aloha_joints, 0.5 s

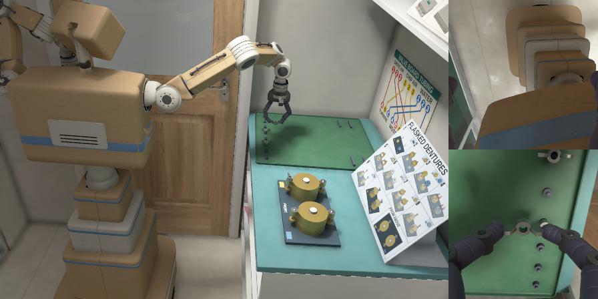R joints -16 126 -22 73 -56 45 -5, 264 -684 91, 1 0 -100, -1 100 0, 34, tips 0 -26 145, 0 25 146. L joints 139 19 -80 140 -65 46 -44, 185 129 172, 0 0 -100, 0 -100 0, 126, tips 0 75 146, 0 -74 147. Torso joints 433. Base. Camera -1135 -532 895, 82 4 -57, 7 -100 4
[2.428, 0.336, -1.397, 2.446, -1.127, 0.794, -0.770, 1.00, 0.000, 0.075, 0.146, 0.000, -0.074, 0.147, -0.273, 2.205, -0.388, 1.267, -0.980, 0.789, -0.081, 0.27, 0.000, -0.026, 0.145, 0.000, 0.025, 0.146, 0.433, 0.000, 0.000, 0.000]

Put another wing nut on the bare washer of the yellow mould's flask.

[2.428, 0.336, -1.398, 2.446, -1.128, 0.793, -0.773, 1.00, 0.000, 0.075, 0.146, 0.000, -0.074, 0.147, 0.129, 2.230, -0.814, 1.329, -1.039, 0.795, -0.336, 0.16, 0.000, -0.014, 0.142, 0.000, 0.006, 0.140, 0.433, 0.000, 0.000, 0.000]
